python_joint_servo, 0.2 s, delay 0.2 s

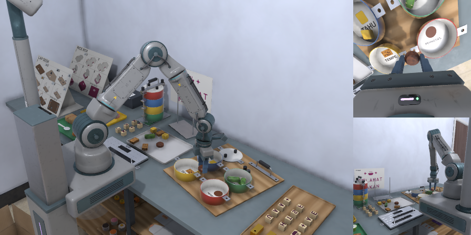R joints 15 41 -25 114 33 32 -34, 437 -265 115, 0 1 -100, -50 -86 -1, 41. Torso joints 607. Base. Camera -634 -1107 1091, 64 60 -47, 69 -73 1
arm.servo_j([0.260, 0.722, -0.445, 1.991, 0.583, 0.559, -0.587])
arm.gripper.move(0.041)
torso.move(0.607)
base.move(0.000, 0.000, 0.000)

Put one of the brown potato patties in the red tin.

arm.servo_j([0.444, 0.772, -0.413, 1.942, 0.580, 0.542, -0.729])
